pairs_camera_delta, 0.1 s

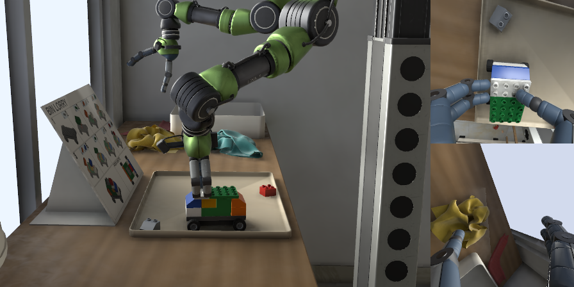R -231 -234 1968, -59 78 23, -77 -62 13, 126, tips 0 -75 146, 12 74 147, -12 74 147. L -30 107 1231, 6 96 26, -8 -26 96, 37, tips 0 28 128, 12 -26 130, -12 -26 131. Base. Camera 453, 1 -98 -22

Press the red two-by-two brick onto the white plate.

R: position x=+0 y=+0 z=+0 rotation rx=+0.0 ry=+0.0 rz=+0.1 index index_x=+0 index_y=+0 index_z=+0 middle middle_x=+0 middle_y=+0 middle_z=+0 | L: position x=+0 y=-14 z=-3 rotation rx=-0.1 ry=+0.0 rz=+0.0 grip=+2 thumb thumb_x=+0 thumb_y=+0 thumb_z=+1 index index_x=+0 index_y=-2 index_z=+0 middle middle_x=+0 middle_y=-2 middle_z=+0 | base forward=+0 left=+0 turn_left=+0.0
